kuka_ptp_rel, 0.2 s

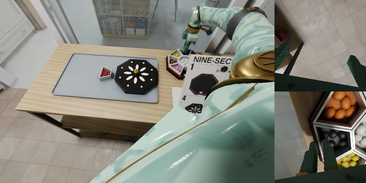R joints 71 70 -83 41 -105 83 82, 421 -687 43, 0 0 -100, -69 72 0, 12. L joints 15 85 -20 130 108 -99 72, 342 384 121, 0 0 -100, 0 100 0, 110. Torso joints 288. Base. Camera 138 -45 549, 40 -34 -85, -65 -76 0

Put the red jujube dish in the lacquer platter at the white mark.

R: PTP_REL {A1 0.71, A2 0.63, A3 -0.10, A4 0.98, A5 -0.63, A6 0.69, A7 0.24}
L: PTP_REL {A1 -0.06, A2 0.07, A3 0.01, A4 0.01, A5 -0.03, A6 0.12, A7 -0.05}
